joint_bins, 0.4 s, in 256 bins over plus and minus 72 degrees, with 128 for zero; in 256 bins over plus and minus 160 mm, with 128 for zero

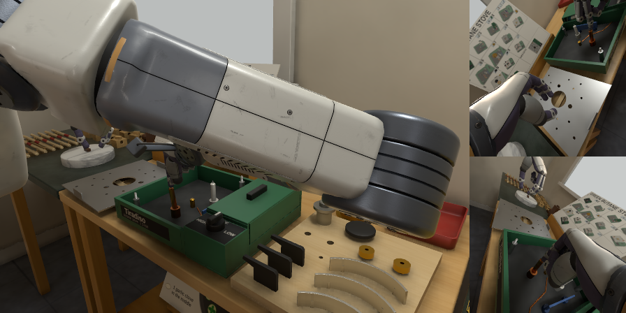R joints 41 62 -70 131 31 -32 38, 430 -97 884, 18 30 -93, 67 65 35, 0, tips 21 45 80, 17 48 125, 6 43 74, -10 40 67, -22 39 60. L joints 95 64 -108 119 81 -40 6, 484 185 932, 0 0 -100, -63 78 -1, 24, tips 15 -27 124, 24 -66 125, 7 -67 125, -10 -40 66, -21 -39 59. Torso joints 692. Base. Camera -119 -509 1186, 85 40 -34, 41 -91 -3

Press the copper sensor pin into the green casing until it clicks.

126 127 127 126 126 130 127 0 128 128 128 128 128 128 128 128 128 128 128 128 128 128 128 128 128 128 127 129 128 128 64 128 128 128 128 128 128 128 128 128 128 128 128 128 128 128 128 128 128 128
